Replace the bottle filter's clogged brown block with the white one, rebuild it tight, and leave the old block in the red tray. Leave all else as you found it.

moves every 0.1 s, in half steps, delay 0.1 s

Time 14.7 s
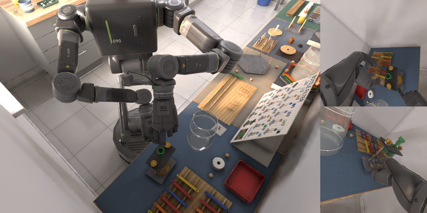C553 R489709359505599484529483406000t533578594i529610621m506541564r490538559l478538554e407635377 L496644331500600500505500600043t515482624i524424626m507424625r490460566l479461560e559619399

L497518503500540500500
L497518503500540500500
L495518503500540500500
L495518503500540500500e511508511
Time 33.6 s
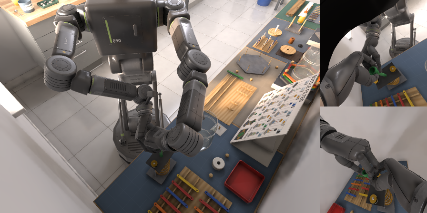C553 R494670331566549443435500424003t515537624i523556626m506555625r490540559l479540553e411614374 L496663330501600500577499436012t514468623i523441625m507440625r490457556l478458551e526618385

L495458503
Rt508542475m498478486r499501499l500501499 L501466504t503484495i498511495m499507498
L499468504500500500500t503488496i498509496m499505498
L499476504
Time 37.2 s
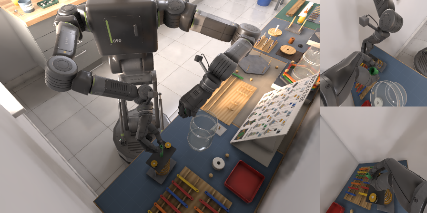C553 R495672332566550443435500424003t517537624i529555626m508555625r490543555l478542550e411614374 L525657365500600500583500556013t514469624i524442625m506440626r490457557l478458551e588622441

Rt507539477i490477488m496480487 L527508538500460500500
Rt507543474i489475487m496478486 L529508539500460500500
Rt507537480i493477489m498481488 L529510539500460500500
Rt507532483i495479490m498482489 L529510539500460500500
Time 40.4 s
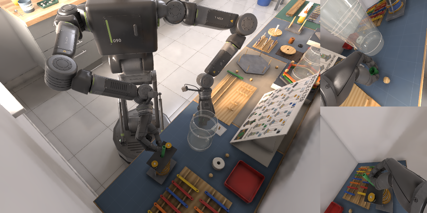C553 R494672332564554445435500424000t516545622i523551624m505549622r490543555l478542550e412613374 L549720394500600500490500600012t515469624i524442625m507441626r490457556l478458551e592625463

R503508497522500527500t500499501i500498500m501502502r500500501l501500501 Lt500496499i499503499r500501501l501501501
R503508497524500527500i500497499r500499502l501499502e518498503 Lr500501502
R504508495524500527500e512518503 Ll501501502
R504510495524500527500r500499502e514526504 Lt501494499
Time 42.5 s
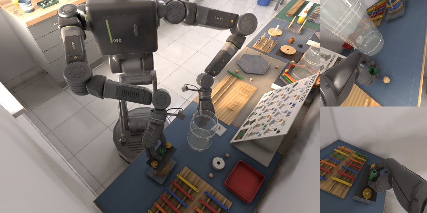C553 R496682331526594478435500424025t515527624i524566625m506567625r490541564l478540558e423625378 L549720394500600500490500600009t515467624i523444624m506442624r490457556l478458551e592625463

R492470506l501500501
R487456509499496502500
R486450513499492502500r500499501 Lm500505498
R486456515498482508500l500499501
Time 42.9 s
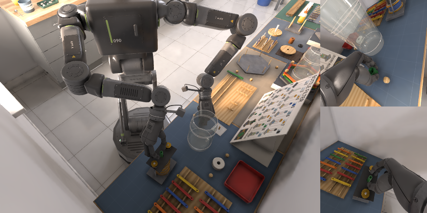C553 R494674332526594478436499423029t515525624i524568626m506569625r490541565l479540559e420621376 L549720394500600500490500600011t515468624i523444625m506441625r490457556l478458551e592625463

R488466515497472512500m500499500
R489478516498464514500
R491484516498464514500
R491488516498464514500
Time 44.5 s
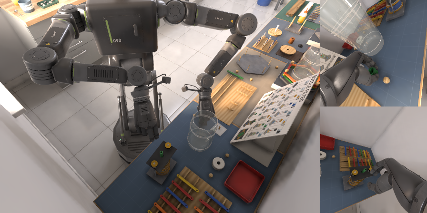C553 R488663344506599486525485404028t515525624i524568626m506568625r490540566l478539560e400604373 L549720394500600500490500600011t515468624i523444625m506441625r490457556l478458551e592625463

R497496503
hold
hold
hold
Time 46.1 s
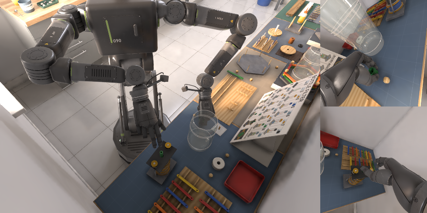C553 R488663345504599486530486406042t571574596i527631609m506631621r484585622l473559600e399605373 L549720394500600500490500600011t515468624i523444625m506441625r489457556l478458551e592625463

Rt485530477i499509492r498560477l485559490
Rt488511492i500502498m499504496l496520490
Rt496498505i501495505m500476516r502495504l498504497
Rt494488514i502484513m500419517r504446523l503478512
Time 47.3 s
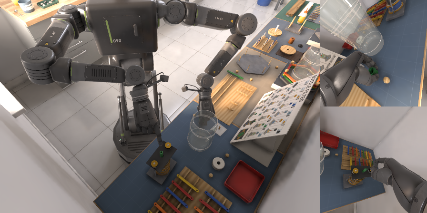C553 R488663345504599486530486406000t532579595i529610621m505541564r490537560l478537555e399605373 L549720394500600500490500600011t516468624i523444625m506441625r490457556l478458551e592625463

R498536501
R498550499
R500554500
R500548500
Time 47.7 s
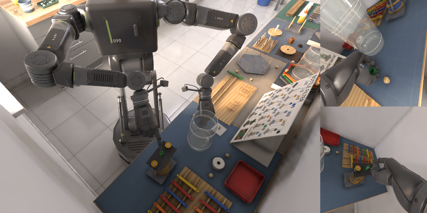C553 R488672345504599487530486406000t532578594i529610621m506540564r490537559l478537554e400610373 L549720394500600500490500600011t516468624i523444625m506441625r490457556l478458551e592625463

R498538499
R498528501
R498524501
R498522501
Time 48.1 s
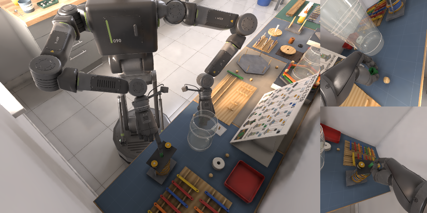C553 R488679345505599486530485406000t532578594i529611621m506540564r490537559l478537554e401614373 L549720394500600500490500600011t516468624i523444625m506441625r489457556l478458551e592625463

R498522501
R498526501
R496530501
R494534498
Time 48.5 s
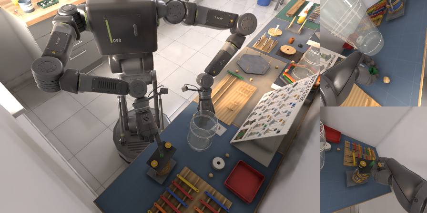C553 R488681345506598483529482406000t532578594i529618618m506540564r490537559l478537554e401616373 L549720394500600500490500600010t516468624i523443625m506441625r490457556l478458551e592625463

R494534498i500490504
R495532496i500488505
Ri500485507
R495526496512500508500i499482508
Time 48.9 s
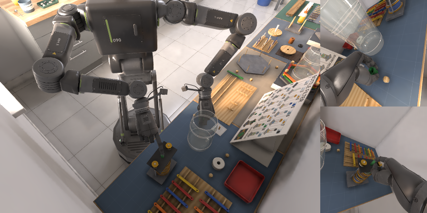C553 R489682345508598481529480407000t532578594i530621616m506540564r490537559l478537554e401617373 L549720394500600500490500600010t516468624i523443625m506441625r490457556l478458551e592625463

Ri499480508
R492526498
Ri499478508
Ri498477508
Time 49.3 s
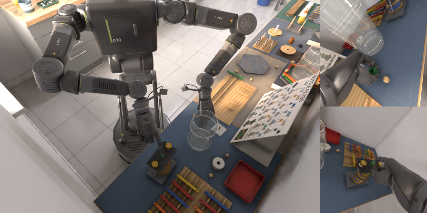C553 R488682345508598481529479407000t532578594i529619617m506540564r490537559l478537554e401617373 L549720394500600500490500600010t516468624i523443625m506441625r490457556l478458551e592625463

Ri498476508
Ri498475508
R494526500i499475508
R494512500i499474508
R494496500i499474508
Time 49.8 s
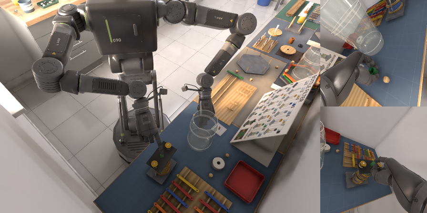C553 R488681344508598480529479407000t532578594i529616618m506540564r490537559l478537554e401617373 L549720394500600500490500600010t516468624i523443625m506441625r490457556l478458551e592625463

R495476503i498474507
R495464503 Li500503500m500507497
R497458503i498483504
R497462503i499497501
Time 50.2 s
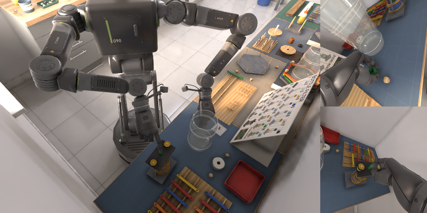C553 R488676345505599485530484406000t532578594i528592626m506540564r490537559l478537554e401612373 L549720394500600500490500600011t516469624i524443625m506441625r490457556l478458551e592625463

R496476501i500512497 Lt500493498i500502499m499505498
Ri501518496 Lt499495499i500501500m499503499r500500501
R498496499i501516496 Lt499497499r500501502l500501501
Ri501509497 Li499500500m500503499r500501503l500501502
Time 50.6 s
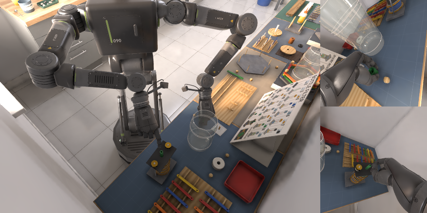C553 R488672345504599487530486406000t532578595i528604623m506540564r490537559l478537554e400610373 L549720394500600500490500600011t516469624i524444625m506441625r490457556l478458551e592625463

Lt499498499m501502499r500501503l501501503
Li500499500r500501503l501501503
R497500503i500501500 Lt500498500m500501500r500501501l500500501
R496508515 Lt500499500i501500500m499501500r500500499l500500499
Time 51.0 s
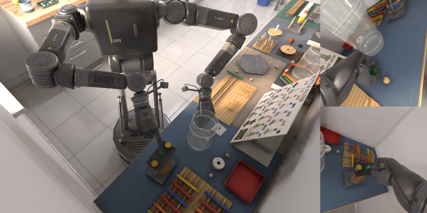C553 R488672345504599487530486406000t532578595i529609621m506540564r490537559l478537554e400610373 L549720394500600500490500600012t515469624i524444625m507441625r490458560l479460554e592625463

R491518535 Lt500501500m499500500
R487532563 Lt500502500i500499500m500499500
R483542585498500499500 L498502501500498500500t500503500i499497500m500498500l500500499
R480550596 L498502501500500500500t500504500i500496500m500497500
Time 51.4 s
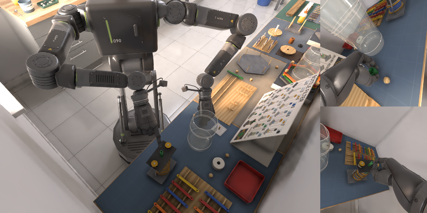C553 R486676353504599487530486406000t532578595i529610621m506540564r490537559l478537554e400613373 L549720394500600500490500600013t516470624i524444625m506440625r490458559l478460553e592625463

R481550599498500499500 Lt500509500i500489500m500491500r500500501l500500501
R481552601 Lt500516501i501480500m500484500r500500502l501502503
R482552597e523556508 L499496502500498500500t500518501i500479500m501483500
R481554594498500499500e526560511 L499486502t500516501i499482500m501486500r500500502l501502503
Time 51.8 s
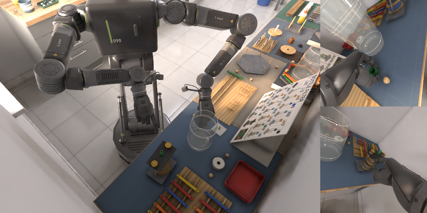C553 R483687373505599485530484406000t532578595i529610621m506540564r490537559l478537554e403622374 L549720394500600500490500600032t515477624i524430625m506430625r490458560l478461555e592625463

R486558573 L499468502500500500500t500511500i499495500m501496500r500500502l500500502
R501560511 L498442499t500498500i500504500m500503500
R516562448 L498424499t500492500i501507501r500500502l501500502
R523562417500500500500 L498414499t500491500m500504500r500500502l501500502
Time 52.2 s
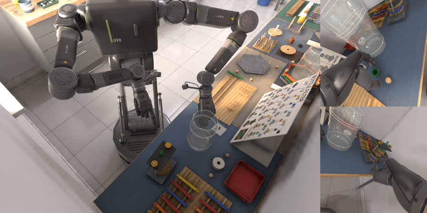C553 R482699382505599484530483406000t532578595i529610621m506540564r490537559l478537554e406630376 L549713394500600500490500599050t515488624i523422625m507423625r490458562l478461557e593619466

R523556415 L496412499r500500502
R523542421499500498500 L498414499i500501500r500500502
R521532429 L498412499l500499501
R517524445 L498412501r500501501
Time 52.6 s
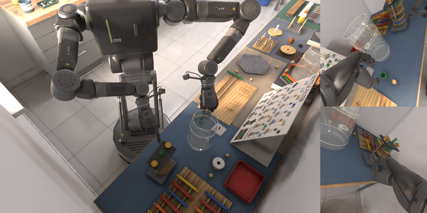C553 R487709365505599484530483406000t532578595i529610621m506540564r490537559l478537554e408633377 L549696394500600500490500599040t515481624i524426626m507426625r490458565l479462559e593610472

R511522461 L494412498500502500500e497472534
R504526478 L489410489500506500500r500501501
R500530492 L478410475500512500500
R498530499 L462416457500518500500
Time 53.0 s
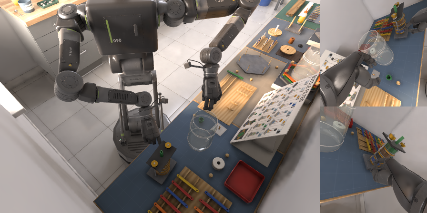C553 R489715359505599484530483406000t532578595i529610621m506540564r490537559l478537554e409636378 L548678392500600499492501600039t515481624i524426626m507426625r490459566l479461560e592606476

R499526502 L446430440500526500500
R498522499 L436456424500532500500
R498520499 L430478415500536500500
R498518499 L427494410500536500500
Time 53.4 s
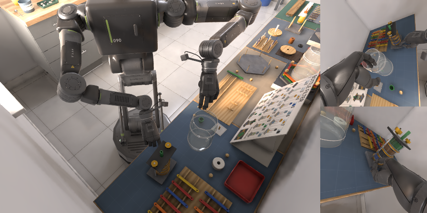C553 R489721359506598484530483406000t532578595i529610621m506540564r490537559l478537554e410639379 L536666378500600500514500599039t515481624i524426626m507426625r490460566l479461560e593615460

R498514499 L427498412500538500500
L427502412500538500500e468542390
L427504412500538500500e459534391
R496508499503500503500i501497501 L427508410498536499500e453530398
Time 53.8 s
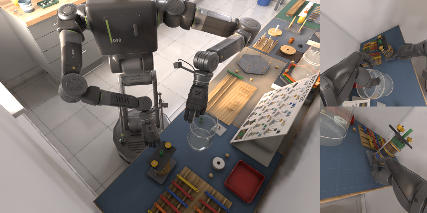C553 R489721359507598482529481406000t532578595i528612621m506540564r490537559l478537554e410640379 L523666363500600500536500593039t515481624i524426626m507426625r490460566l479461560e587625437

L427512410498536499500e448526403
L427512412498536499500
Ri501497501 L428510414500536500500
Ri501496502 L427510412500538500500
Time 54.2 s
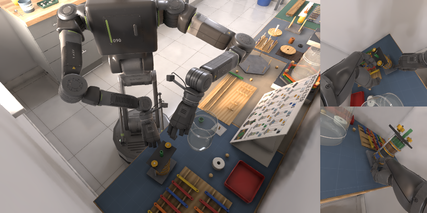C553 R489721359507598481530480407000t532578595i529611621m506540564r490537559l478537554e411640379 L509668345500600500559500581039t515481624i524426626m507426625r490460566l479461560e574629417

L429510412498538499500
L430512415498536499500
L436510422498532501500
Ri500496501 L453508444498524499500
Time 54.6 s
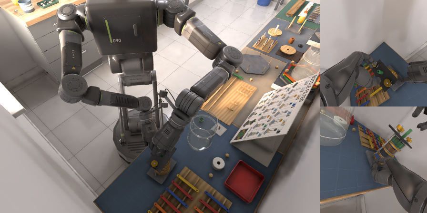C553 R489721358507598481529480407000t532578595i529611621m506540564r490537559l478537554e411640379 L494671327500600501577500563039t515481624i524426626m507426625r490460566l479461560e557631401

L470506465498516499500
L488502484
Ri500496502
hold
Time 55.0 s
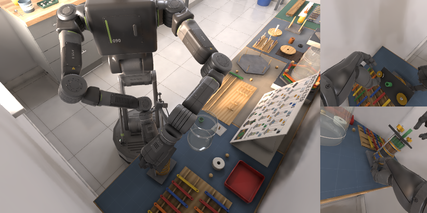C553 R489721358507598481530480407000t532578595i529610621m506540564r490537559l478537554e411640379 L489672321500600500583500556039t515481624i524426626m507426625r490460566l479461560e551631397

L499498502
Ri500495502
hold
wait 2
L500508500
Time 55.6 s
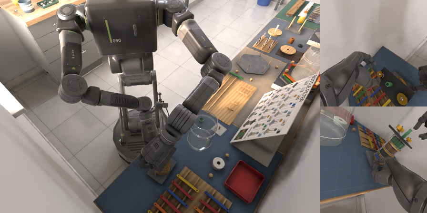C553 R489721358507598481529480407000t532578595i529610621m506540564r490537559l478537554e411640379 L489672321500600500583500556039t515481624i524426626m507426625r490460566l479461560e551631397

L502520501
Ri500495502 L502532499
L501536498
L500534500
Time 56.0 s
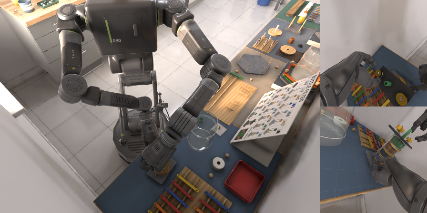C553 R489721358507598481529480407000t532578595i529610621m506540564r490537559l478537554e411640379 L490678320500600500583500556039t515481624i524426626m507426625r490460566l479461560e550634398

L499526502
L500512500
L499504502
hold
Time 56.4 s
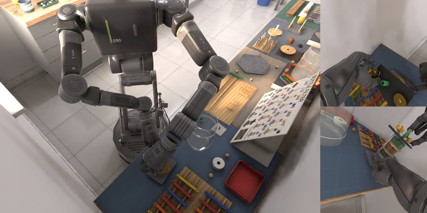C553 R489721358507598481529480407000t532578595i529610621m506540564r490537559l478537554e411640379 L490682320500600500583500556039t515481624i524426626m507426625r490460566l479461560e550636398

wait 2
Lt500495500i500506500m500505500
Lt500489500i500511500m500510500
Ri500495501 L498498499500498500500t500497500i500502500m500501500
Lt500491498i499504499m500503499r500500498l500500498
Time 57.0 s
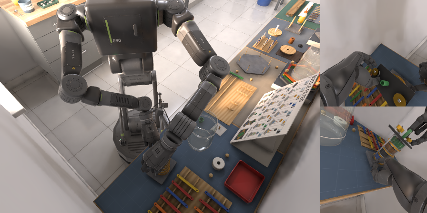C553 R489721358507598481529480407000t532578595i529610621m506540564r490537559l478537554e411640379 L490682320500600500583500556026t515474624i524433626m507432625r490460566l479461560e550636398

L498498501500498500500t500498500i500504500m500503500r500501500l501500500
Ri500494502 L499498502500492500500t499500500i500505500m500504500r500500501l500500501
L498498501500464500500t500503501m500503501r500500501l500500501
L498498501500432500500t500497499m499500500
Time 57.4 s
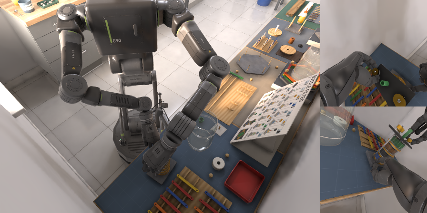C553 R489721358507598481529480407000t532578595i529610621m506540564r490537559l478537554e411640379 L490682320500600500580500560023t515473624i524436626m507435625r490460566l479461560e551636399

L498498501500414500500t501491498i499503499m500502499r500500497l500500498
Ri500494503 L499498502498408499500t501485496i499507498m500505498l501500497
L498498501498404499500t502484496i499509497m500507498r500500497
Ri500493503 L498496499498398499500t502485496r500500497l501499497
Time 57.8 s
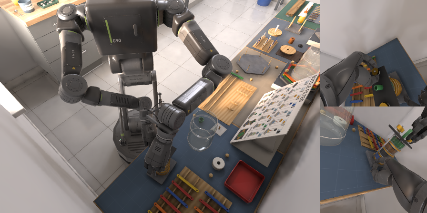C553 R489721358507598481529480407000t532578595i529610621m506540564r490537559l478537554e411640379 L490682321500600500534500594019t514470624i524437625m507436624r490460564l479461558e552637400

L499496498499392502500t504485496i498509497m499507497r500500497
Ri500494502 L499496498500392500500r500500497l500500498
L499496498500390500500r500500497l500500498
L499496498500390500500
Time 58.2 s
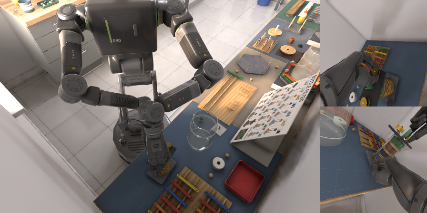C553 R489721358507598481529480407000t532578595i529610621m506540564r490537559l478537554e411640379 L490682320499600500454500589018t514470624i524438625m506437624r490460560l479460555e538640395

L500496500500390500500m500506498r500499497l500499498
L500496500501390498500e388484471
L500496500501404498500
L499496502501446498500r500499499l500499498
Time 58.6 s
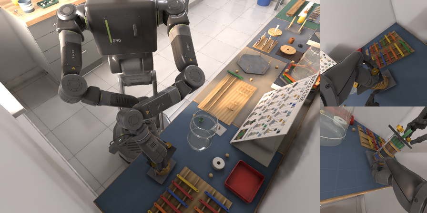C553 R489721358507598481529480407000t532578595i529610621m506540564r490537559l478537554e411640379 L490682320500600500410500543018t514470624i524438625m506437624r490459558l478459553e518639389

L499496502
hold
Lt504489497i499506498m500504498r499499499
R497510503 L499496502500498500500
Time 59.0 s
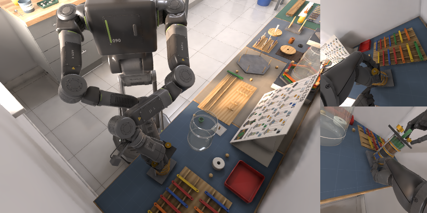C553 R489721358507598481529480407000t532578595i529610621m506540564r490537559l478537554e411640379 L490682320500600500404500529018t514470624i524438625m506437625r490458557l478458551e515638389

Ri499495502 Lt504490497r500499499
L500496500500500500500t502494499i499504499m500503499
Lt500499500i500501500m500501500r501500500
L500496500500518500500t499501500i500499500m500499500r500501500
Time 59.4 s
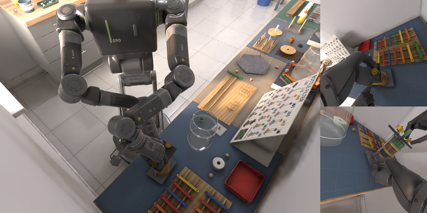C553 R489721358507598481530480407000t532578595i529610621m506540564r490537559l478537554e411640380 L490682320500600500404500528019t514471624i524437625m506436625r490458556l478458551e515638389

L500498500500560500500t500501500i500499500m500499500
L500500500500598500500t500502500i500498500m500498500
L501500502500618500500t500502500i500497500m500498500e621508529
L503500505502618501500t500503500m500497500
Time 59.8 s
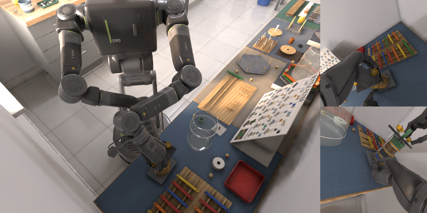C553 R489721358507598481530480407000t532578595i529610621m506540564r490537559l478537554e411640380 L489681320500600499426500568023t514473624i524435625m506434625r490459556l478458551e531641392

L501500504502620501500m500499500
Ri500494502 L499500502500618500500e590488535
L499500502500618500500i500498500m500499500r500502502l500501501
L499498502499612502500r500501506l501502506e557470520
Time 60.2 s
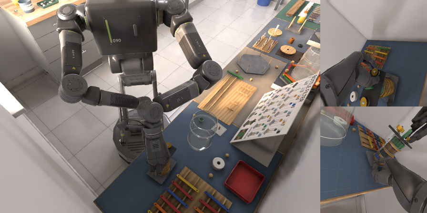C553 R490721358507598481530480407000t532578595i528610621m506540564r490537559l478537554e411640379 L490682320501600500500500600028t514475624i524433625m506432625r490459556l478458551e549638399

L500498500499602502500r500501505l500501504
L501496498499594502500t501500500r500500504l500501503
L498498499501590502500r500500502l501501503
Ri501494502 L498496499499588502500m501500500r500500502
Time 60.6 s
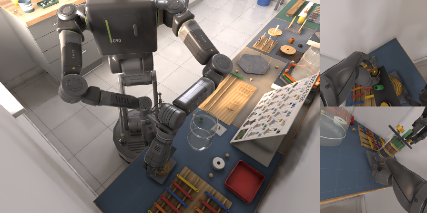C553 R490721358507598481529480407000t532578595i528610621m506540564r490537559l478537554e411640379 L490682320501600500564500577029t515476624i524431625m506431625r490460562l478460555e553635399

L498498499500590500500r500500502
L500498500500592500500r500500502l500500502
L498498499500592500500r500500502
L498498499500582500500r500500502
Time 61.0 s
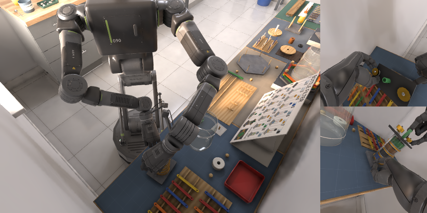C553 R489721358507598481529480407000t532578595i529609621m506540564r490537559l478537554e411640379 L490682320500600500597500526029t515476624i524431625m507431625r490460564l479461558e541633393

Ri500495502 L498498501498550499500l500500501
hold
hold
L502498501500500500500
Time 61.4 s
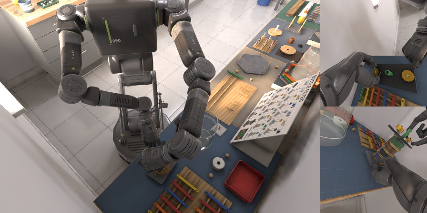C553 R489721358507598481529480407000t532578595i529610621m506540564r490537559l478537554e411640379 L490681320500600499600500496029t515476624i524431625m507431625r490460566l479461560e534631390

hold
hold
L499498502
hold
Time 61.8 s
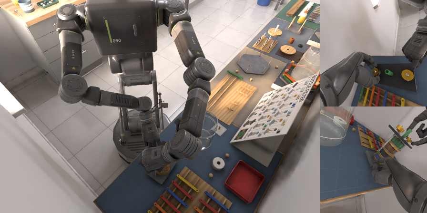C553 R489721358507598481529480407000t532578595i529610621m506540564r490537559l478537554e411640379 L490681320500600500600500496029t515476624i524431625m507431625r490460566l479461560e533631389

Lt500497500i500504500m500503500
Lt500495500i500505500m500504500
L500500500500498500500i500505500m500504500
Lt500501500i500501500m500501500
